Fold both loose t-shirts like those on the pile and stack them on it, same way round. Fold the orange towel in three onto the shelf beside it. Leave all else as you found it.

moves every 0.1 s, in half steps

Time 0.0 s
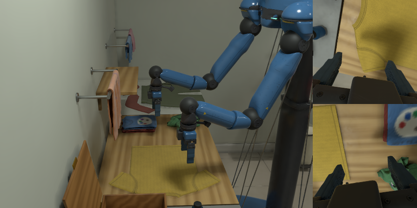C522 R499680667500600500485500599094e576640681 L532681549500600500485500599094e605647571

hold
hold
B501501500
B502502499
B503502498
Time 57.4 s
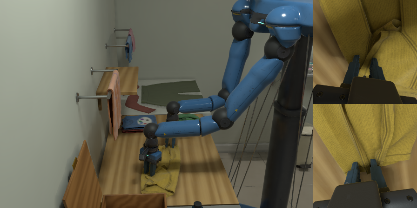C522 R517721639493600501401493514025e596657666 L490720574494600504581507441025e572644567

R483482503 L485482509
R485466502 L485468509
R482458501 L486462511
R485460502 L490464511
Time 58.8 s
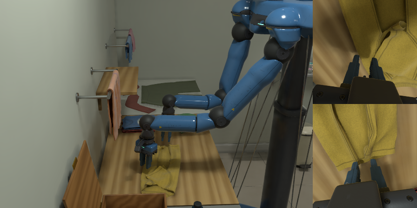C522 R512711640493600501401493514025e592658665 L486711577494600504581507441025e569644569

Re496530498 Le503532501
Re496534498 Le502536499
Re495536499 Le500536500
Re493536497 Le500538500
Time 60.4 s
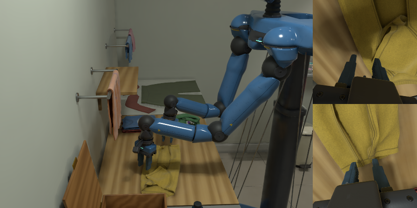C522 R515711638493600502403493522039e591675664 L484711575494600504578507438043e568661568

R518500484499518498540 L489500486498508501539
R520500483499522498529 L489500486498508501500
R522500482499524498500 L488500484497510502500
R524500481500524500500 L487500482497512502500
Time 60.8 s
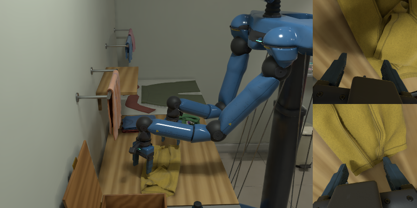C522 R519711634494600502408494538075e593676663 L482712572493600502573507432075e566660567

R524500481498526501500 L487500482497512502500
R524500481497528499500 L487498482497512502500
R524500481499530498500 L488500484497512502500
R524502481499530498500 L487500482497514502500
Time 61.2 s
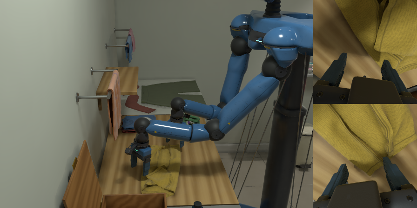C522 R525711630495600503419494558075e595676663 L479712568492600500566506425075e564658566

R524502481497532499500 L487500482497514502500
R523500479497532499500 L488500484497514502500
R522500482499532498500 L489502486497516502500
R520502483498534497500 L487502487495516503500
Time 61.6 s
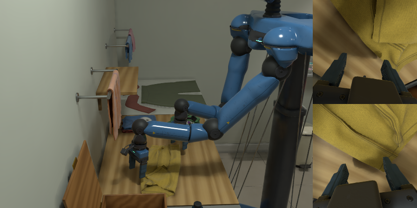C522 R530712626496600502436496576075e597677663 L476712564490600499557505418075e562656565

R517502485498534497500 L488502488495514503500
R516502488499534498500 L491500489497514502500
R516502488497532499500 L493502488497514502500
R514502489497532499500 L494502490497514502500
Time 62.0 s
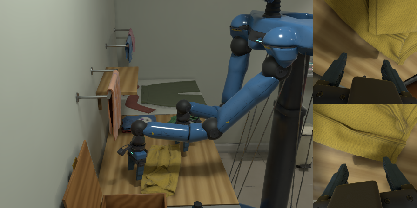C522 R533712623498600502455497589075e599677663 L474712562489599497549503413075e561656564

R511504491499532498500 L494502494497514502500
R509504492499532498500 L495502496497514502500
R508502493497530499500 L497504495497514502500
R506502494497528499500 L498504497497514502500
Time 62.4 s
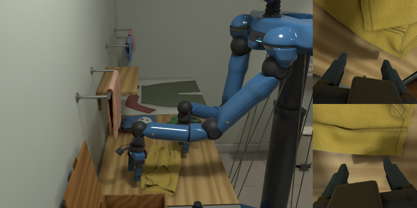C522 R535713621499600501480499598075e599677663 L473713560487599496537501407075e561655564

R505504497499526498500 L499504498497512502500
R505504497500524500500 L499504498497508502500
R503502498500524500500 L500512500498504501500
R502504499499522498500 L500520500
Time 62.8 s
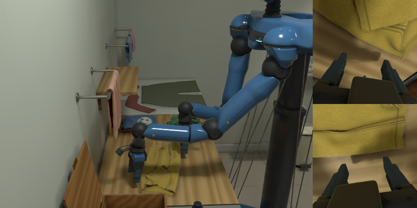C522 R536714620500600501499499600075e600677663 L473715560485599495532500405075e561656564

R500514500499514498500 L500524500
R500526500500506500500 L500526500
R500536500 L500524500
R500538500 L500520500
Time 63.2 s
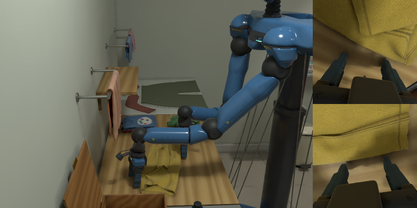C522 R536720620500600501504499600075e600677664 L473721560486599495532500405075e561656564

R501526502 L500510500
hold
R502500499498500501500
hold
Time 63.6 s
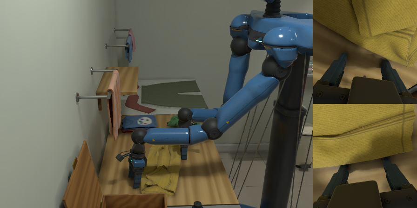C522 R536723620500600500504500600075e601678664 L473722560485599495532500405075e561655564

R500498500 L504500500
R499498505500494500500 L511500496
R496498509500490500500 L522500489502500499500
R496498512500488500500 L527500486
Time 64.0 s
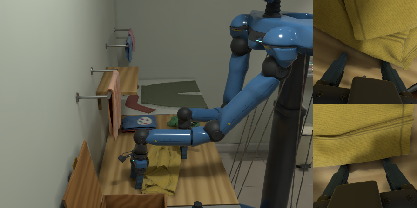C522 R535722622500600500499500600075e601678665 L476722559486599496532500405075e563658563

R494498513500486500500 L529500487501500497500
R495500515500484500500 L532498488
R493500516500484500500 L537500487501500497500
R491500517500484500500 L539502488
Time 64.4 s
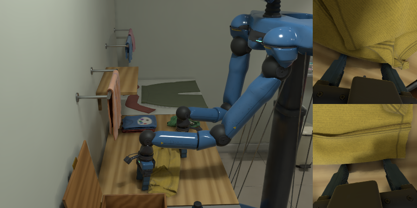C522 R534722625500600500487500599075e602678665 L483722556487599496532500405075e570663562

R490498515500482500500 L540500490501500497500
R489498516501480502500 L543500490500498496500
R487500517501480502500 L544500492500496496500
R488500519500480500500 L546500491502488496500
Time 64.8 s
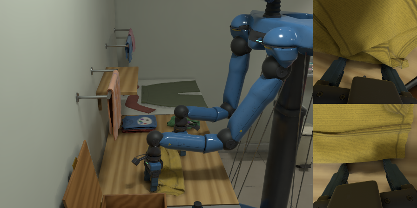C522 R531722628500600500474500597075e601678666 L492722554489599496534500406075e578667562

R485500518500478500500 L546500491502480496500
R484500516500476500500 L546502491501478497500
R483500518502476499500 L547502493501476497500
R483498518502476499500 L551500495502476496500
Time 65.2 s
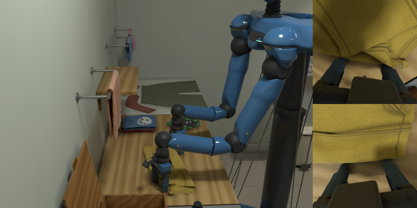C522 R527722633501600500455500589075e599677666 L503722552492600496551500414075e586671562

R483498518500478500500 L547500497502478496500
R490500511501486502500 L529500499501486497500
R497500502501496502500 L510500501
hold
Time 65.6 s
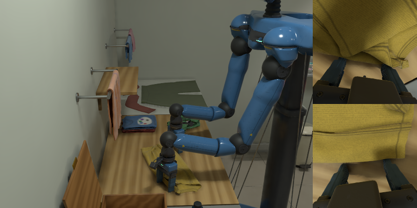C522 R525722635500600500448500585075e598677666 L509722552494600496558500419075e591673562

hold
R495500503500494500500 L512500500502494499500
R491500508500488500500 L523500500501488497500
R489498509500486500500 L529500501501486497500
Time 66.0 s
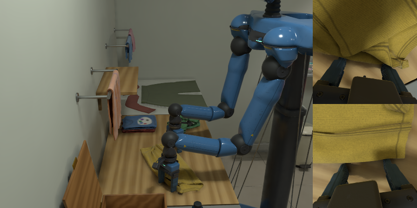C522 R524722636500600500443500582075e597677665 L512722552495600496563500422075e593674562

R487498510500484500500 L533500504502484499500
R485500509500484500500 L535500504502482499500
R485500509500482500500 L536500506502482496500
R482498509500480500500 L537500508502482496500
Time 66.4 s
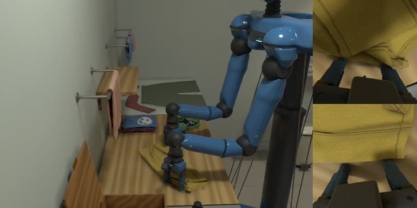C522 R521722638500600500432500574075e595677665 L520722553497600497573500431075e599676563

R480498510500480500500 L541500510503480498500
R480500510500480500500 L542500512502478499500
R479500508500480500500 L543500514502478499500
R478498506500478500500 L544500515503478498500
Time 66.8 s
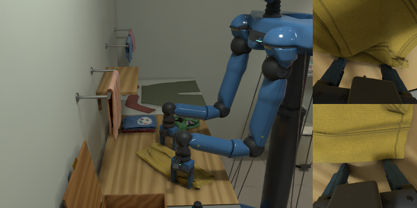C522 R516722639500600500421500562075e591676665 L529722556499600499583500444075e607678563

R478500506500476500500 L544500518502478496500
R475500506501476502500 L544500523502476496500
R474498504501476502500 L543500525502476499500
R476498503500476500500 L543500525500476500500
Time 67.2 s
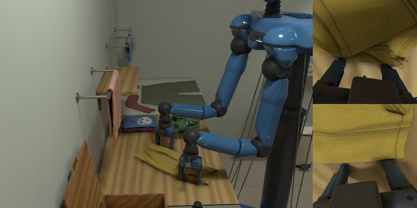C522 R510722640500600500411500546075e587674664 L539722561500600500592500460075e616679564

R476500503500478500500 L541500525500478500500
R487500501500486500500 L525500515502486499500
R496498500
hold
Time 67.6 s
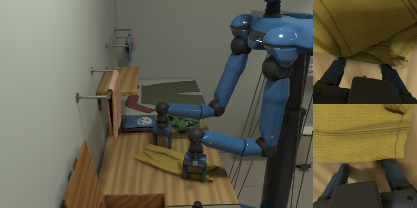C522 R508722641500600500408500538075e584673663 L543722564500600500595500469075e622679565

hold
hold
R496500500500494500500 L510500508500494500500
R488500500500488500500 L519500516500488500500
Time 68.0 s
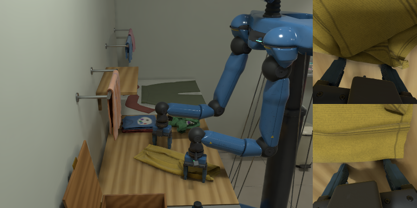C522 R507722641500600500406500535075e583673663 L544723565500600500596500472075e622679565

R483500499500484500500 L524498521500486500500
R483498499500482500500 L526500524500484500500
R480498498500482500500 L528500527500480500500
R479500496498480501500 L529500529500480500500
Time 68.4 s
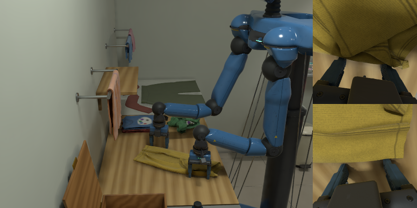C522 R503722640501600500402500522075e579672662 L550722571500600500599500485075e628678564

R479500496498478501500 L529500532500480500500
R477498497501478502500 L531500535500478500500
R476500496501478502500 L530500538500476500500
R476498491500478500500 L528500539502476499500
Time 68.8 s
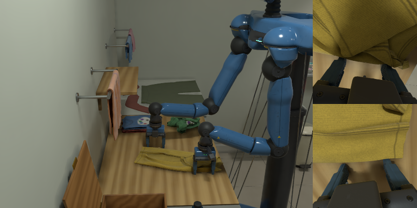C522 R498722639500600500400500505075e575670661 L557722579500600499600500502075e633678562

R478498490500478500500 L524500539502478499500
R478498490500478500500 L522498540502478499500
R480500491500478500500 L519498540500478500500
R480500491500478500500 L518500538500480500500
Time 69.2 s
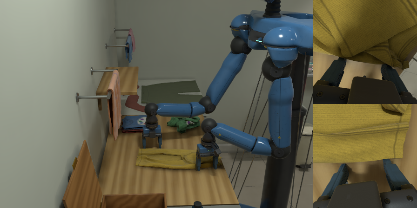C522 R493722637500600500401500488075e570667660 L561722587500600499598500519075e635678560

R483500491500480500500 L516500537502482499500
R485498490500484500500 L513500534502482499500
R488500491500486500500 L510500532500484500500
R488498491498486501500 L508500525500488500500
